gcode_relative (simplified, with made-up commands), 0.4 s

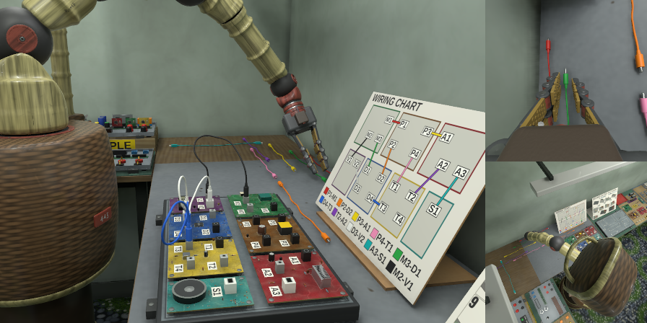R 631 457 844, 47 -34 -82, -85 -42 -31, 21. Base. Camera 711 -701 1160, -25 93 -26, 96 26 1

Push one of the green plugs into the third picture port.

G91 G1 X2.9 Y-3.3 Z-2.2 A0.6 B0.3 C-1.2 S21.4
